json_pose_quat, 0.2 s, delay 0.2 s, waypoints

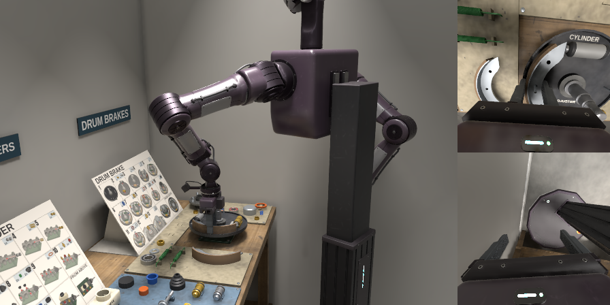R 26 -233 727, 0 -1 -100, -71 71 -1, 110. L 265 269 919, 0 0 -100, 48 -87 0, 32. Base. Camera -675 1167 1502, 67 -70 -24, -73 -68 -2
{"right": {"position": [0.026, -0.233, 0.727], "rotation": [0.002, 0.382, -0.924, 0.005], "gripper": 0.110}, "left": {"position": [0.265, 0.269, 0.919], "rotation": [0.002, 0.968, 0.250, -0.001], "gripper": 0.032}, "base": [0.000, 0.000, 0.000]}

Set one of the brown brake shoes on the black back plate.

{"right": {"rotation": [0.001, 0.386, -0.922, 0.004]}, "left": {"position": [0.265, 0.269, 0.917], "rotation": [0.002, 0.967, 0.254, 0.000], "gripper": 0.042}}
